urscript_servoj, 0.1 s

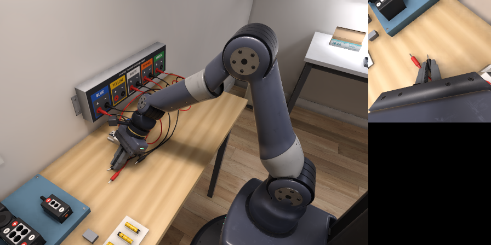R joints -5 36 93 52 45 80, 544 165 16, 23 57 -79, 93 -36 1, 10. Torso joints 361. Base. Camera 146 486 625, 35 -67 -66, -86 -51 7
servoj([-0.0858, 0.6355, 1.6176, 0.9011, 0.7777, 1.3918])
rq_move(231)
set_torso([0.361])
set_base([0.000, 0.000, 0.0000])

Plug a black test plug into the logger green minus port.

servoj([-0.0884, 0.6197, 1.6145, 0.8866, 0.7827, 1.4215])
rq_move(254)
set_base([0.000, 0.000, 0.0001])
